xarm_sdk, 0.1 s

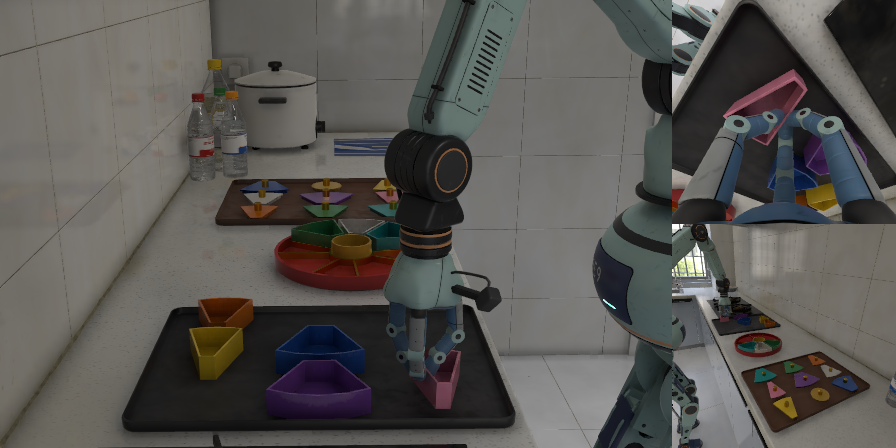R 398 249 51, 1 0 -100, 96 27 1, 0, tips 0 -8 146, 6 5 144, -5 5 145. Base. Camera 502 1127 514, 0 -95 -30, -100 1 -1
arm.set_servo_cartesian([398.4, 248.8, 50.6, 179.6, -0.1, 105.4])
arm.set_gripper_position(0)
arm.move_thumb(0.0, -7.8, 145.7)
arm.move_index(5.7, 5.0, 144.2)
arm.move_middle(-4.5, 4.9, 145.4)
base.move(0.0, 0.0, 0.0)

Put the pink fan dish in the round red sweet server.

arm.set_servo_cartesian([402.3, 235.7, 84.6, 179.6, -0.1, 106.9])
arm.set_gripper_position(189)
arm.move_thumb(0.0, 18.1, 127.8)
arm.move_index(-22.1, -13.1, 118.3)
arm.move_middle(23.9, -14.3, 117.8)
base.move(-0.1, -0.1, 0.0)
